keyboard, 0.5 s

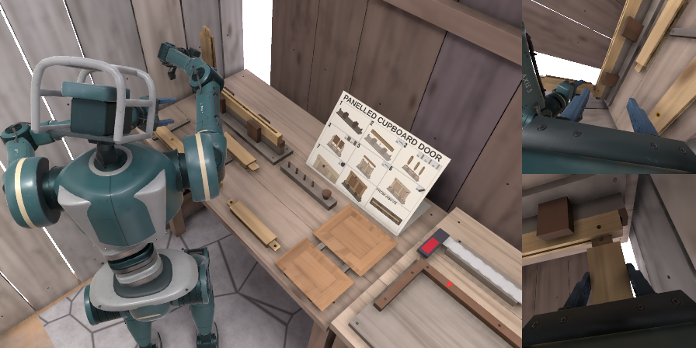R -202 989 1426, 60 61 52, -65 0 76, 60. L -307 978 1144, 65 40 65, -19 91 -37, 67. Base. Camera 1170, 1 75 66, 100 -1 0

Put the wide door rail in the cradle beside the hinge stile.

R> f12 x11
